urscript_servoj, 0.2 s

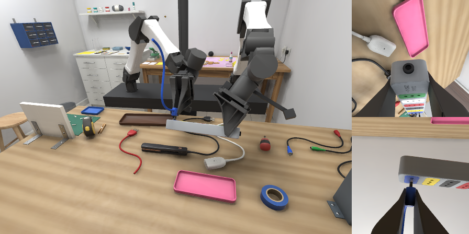R joints 54 35 95 -14 153 26, 487 47 959, 96 -19 -20, 20 98 5, 13. L joints 4 27 86 41 59 -100, 555 211 941, 33 -55 -77, 83 -21 51, 45. Camera 978 141 1227, -85 -17 -50, -17 98 -4
servoj([0.9449, 0.6024, 1.6572, -0.2379, 2.6687, 0.4570]) # right
rq_move(210) # right
servoj([0.0753, 0.4658, 1.5082, 0.7155, 1.0251, -1.7479]) # left
rq_move(103) # left

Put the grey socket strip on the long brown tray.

rq_move(244) # right
rq_move(138) # left
